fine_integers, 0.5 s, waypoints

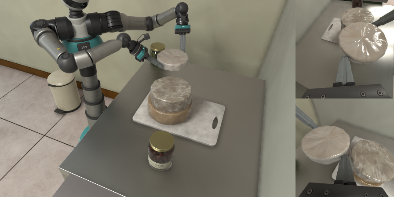R 320 345 1156, 28 74 -62, 94 -34 1, 0. L 237 512 1163, 59 -18 -78, -32 -95 -2, 0. Camera 1214 -55 1798, -70 26 -66, 34 94 0
32022,34472,115556,-20045,-14132,-9860,0,23664,51237,116311,28490,-4828,9956,0

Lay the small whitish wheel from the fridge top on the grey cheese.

41356,30541,116613,-19460,-14297,-9830,0,33961,45768,117020,28527,-4189,10191,0
